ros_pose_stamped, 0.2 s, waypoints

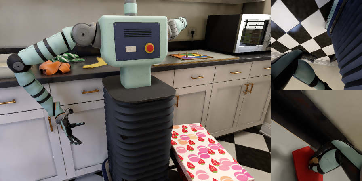R 657 -505 944, 4 -1 -100, 96 -29 4, 9, tips 13 25 105, 18 49 105, 3 45 105. L -40 306 670, -59 -81 -3, 38 -31 87, 81, tips 13 10 103, 18 -89 104, 3 -89 105. Base. Camera -840 304 1201, 87 -32 -37, -35 -94 0
right_pose: {position: {x: 0.6568, y: -0.5048, z: 0.9445}, orientation: {x: 0.802, y: 0.597, z: 0.013, w: 0.017}}
right_gripper: {position: 0.0087}
right_thumb: {thumb_x: 0.0127, thumb_y: 0.0254, thumb_z: 0.1049}
right_index: {index_x: 0.0181, index_y: 0.0487, index_z: 0.1054}
right_middle: {middle_x: 0.0030, middle_y: 0.0447, middle_z: 0.1055}
left_pose: {position: {x: -0.0399, y: 0.3059, z: 0.6697}, orientation: {x: 0.718, y: -0.041, z: -0.374, w: 0.586}}
left_gripper: {position: 0.0806}
left_thumb: {thumb_x: 0.0127, thumb_y: 0.0103, thumb_z: 0.1033}
left_index: {index_x: 0.0178, index_y: -0.0890, index_z: 0.1043}
left_middle: {middle_x: 0.0034, middle_y: -0.0895, middle_z: 0.1053}
base: {forward: 0.0000, left: 0.0000, turn_left: 0.000}

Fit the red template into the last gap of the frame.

right_pose: {position: {x: 0.6552, y: -0.5053, z: 0.9637}, orientation: {x: 0.807, y: 0.590, z: 0.012, w: 0.017}}
right_gripper: {position: 0.0000}
right_thumb: {thumb_x: 0.0127, thumb_y: 0.0334, thumb_z: 0.1029}
right_index: {index_x: 0.0171, index_y: 0.0436, index_z: 0.1038}
right_middle: {middle_x: 0.0031, middle_y: 0.0456, middle_z: 0.1048}
left_pose: {position: {x: -0.0403, y: 0.3061, z: 0.6696}, orientation: {x: 0.718, y: -0.041, z: -0.374, w: 0.586}}
base: {forward: -0.0001, left: 0.0000, turn_left: 0.000}
